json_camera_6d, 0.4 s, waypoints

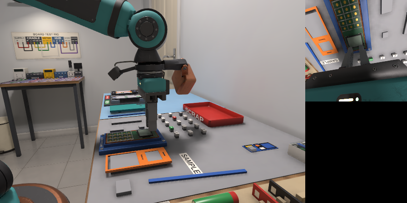R -3 58 459, 2 97 23, -23 -22 95, 18. Camera 211, -2 -97 -24
{"arm": {"position": [-0.003, 0.058, 0.459], "rotation": [-0.972, 0.077, -0.221, -0.233, -0.223, 0.947], "gripper": 0.018}}

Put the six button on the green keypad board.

{"arm": {"position": [0.063, 0.063, 0.475], "rotation": [-0.972, 0.076, -0.222, -0.233, -0.223, 0.946], "gripper": 0.026}}
